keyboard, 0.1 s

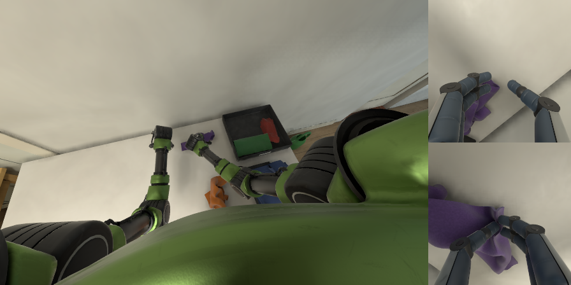R -98 921 407, -1 100 0, -18 0 -98, 0, tips 0 -9 145, 12 6 146, -12 7 146. L -294 817 381, 1 100 0, -76 1 65, 27, tips 0 22 145, 12 -22 146, -12 -22 146. Base. Camera 955, 0 90 44, 100 0 0

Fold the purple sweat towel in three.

R> d1 r10 w5 q1 L> d3 f3 w2 q3 z3
